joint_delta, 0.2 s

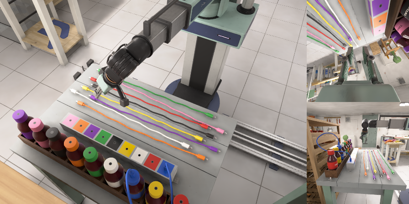R joints 4 93 107 86 -31 -88 -73, 711 -163 976, 4 -52 -85, 93 -29 23, 27. Torso joints 649. Base. Camera 1108 287 1666, -52 -29 -80, -48 88 -1

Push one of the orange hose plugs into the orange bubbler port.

R529443503503359562385500 B500500500
